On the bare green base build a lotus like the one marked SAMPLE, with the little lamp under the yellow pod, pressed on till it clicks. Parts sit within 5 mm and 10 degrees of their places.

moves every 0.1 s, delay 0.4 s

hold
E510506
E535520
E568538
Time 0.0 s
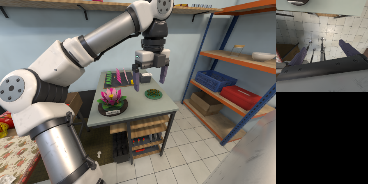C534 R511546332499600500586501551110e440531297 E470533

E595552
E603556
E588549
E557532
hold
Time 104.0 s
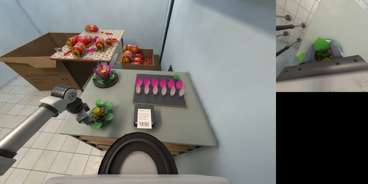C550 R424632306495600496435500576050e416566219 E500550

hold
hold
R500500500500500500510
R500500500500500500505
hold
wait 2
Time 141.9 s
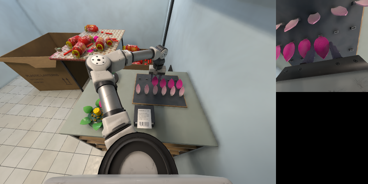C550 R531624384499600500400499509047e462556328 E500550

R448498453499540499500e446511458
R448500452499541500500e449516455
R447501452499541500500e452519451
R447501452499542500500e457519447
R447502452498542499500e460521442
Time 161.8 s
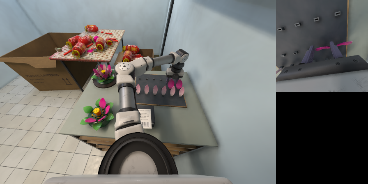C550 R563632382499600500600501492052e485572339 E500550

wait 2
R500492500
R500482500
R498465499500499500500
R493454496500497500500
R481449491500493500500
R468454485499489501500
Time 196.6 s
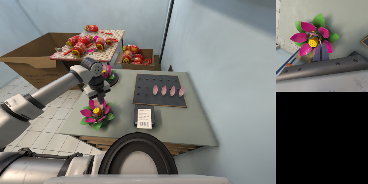C550 R446616325488599490574515565002e412558250 E500550

R499505500
R499505500
hold
R500502500
hold
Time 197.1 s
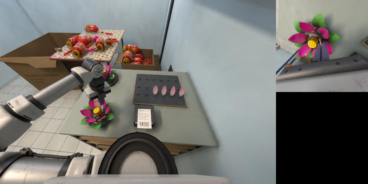C550 R446618325488599490574515565002e412559251 E500550

hold
hold
hold
hold
hold
R500500500500500500512
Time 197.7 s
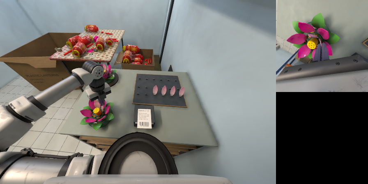C550 R446619325488599490574515565002e412560251 E500550

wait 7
R501492501
R502485502
R506481504500499500500
R512482506500498500500
R525488512500494500500
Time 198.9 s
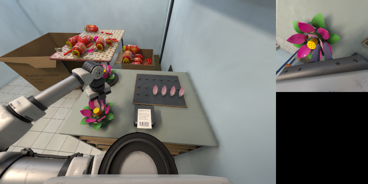C550 R446619325488599490574515565014e412560251 E500550

R538496518500490500500
R550500524499487500500
R558500527499485499500
R562500529499484499500
R563500530500483499500
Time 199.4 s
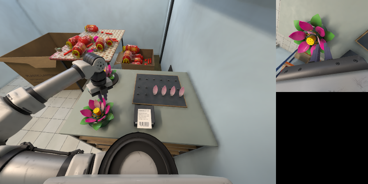C550 R451611328489599490571515568014e413555256 E500550

R563500530500483500500
R563499530499484500500
R563499530499484500500
R562500530499484500500
R562500529500484500500
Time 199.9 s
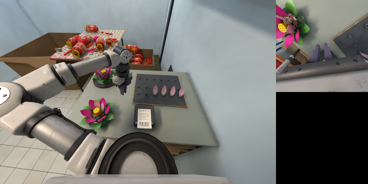C550 R480611343492599486551516584014e422550285 E500550

R560501529500484500500
R552506524499486500500
R541511518499489500500
R526513511500493500500
R513512505501496499500
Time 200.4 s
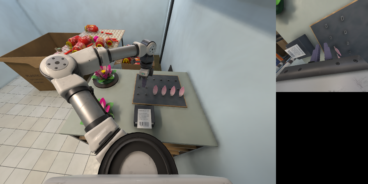C550 R509611357495598483528518594014e443548313 E500550

R504508502
hold
R500500500
hold
hold
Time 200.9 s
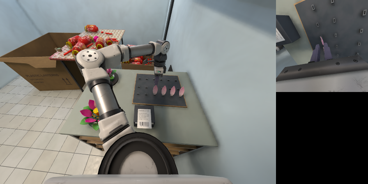C550 R530616366498598481508519598014e458551325 E500550

hold
R500505500500500501500
R500510500499500502500
R500515498
R500517497
R499514497
R500509498
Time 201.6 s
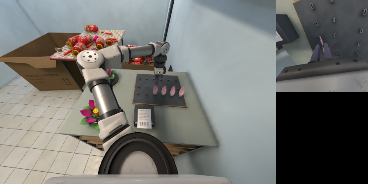C550 R530617367498598482508518598014e458551325 E500550

R500504500
hold
hold
R500500500500500500486
hold
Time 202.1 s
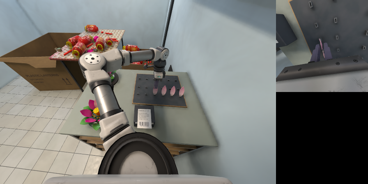C550 R530624365497598481508519598014e458554326 E500550

hold
hold
hold
hold
hold
hold
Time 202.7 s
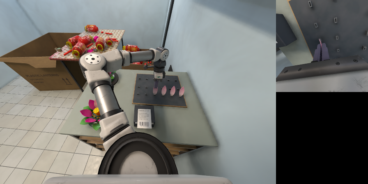C550 R531624366497598481508519598002e458555326 E500550

R500493500
R500484500
R498467499500501500500
R495455497500503500500
R486450491501509499500
R476452484502516498500
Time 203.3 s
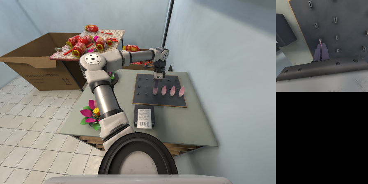C550 R530624365497598481507519598002e458554326 E500550

R462466476502524498500
R452482471502530498500e458495464
R445494468502533498500e452504459
R443499466502535498500e452511455
R443501465501536499500e453517452
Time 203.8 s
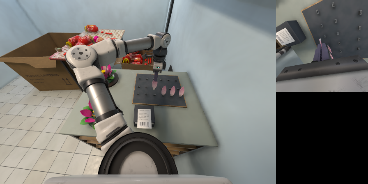C550 R525603362497599483520517597002e453545319 E500550

R443502466501536499500e457521449
R443501467501536500500e463510441
R443502466501536500500e468507434
R443501465501536501500e475502428
R443501466501535502500e480505426
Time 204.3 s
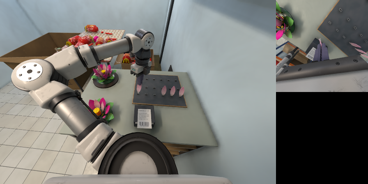C550 R499597346493599491570512571002e430547298 E500550

R445501467501535503500e488502424
R448502469500533503500e492511430
R456503473500528502500e497515441
R464507479499523502500e501509451
R476518487499515502500e502507468
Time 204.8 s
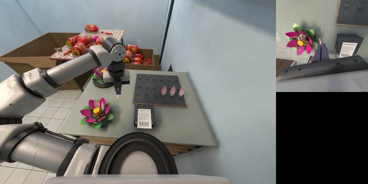C550 R470598328489599499598511516002e415552264 E500550

R487528493500509502500e499514481
R495535497e497519491
R498534499e497518496
R500524500e498511499
R501513500
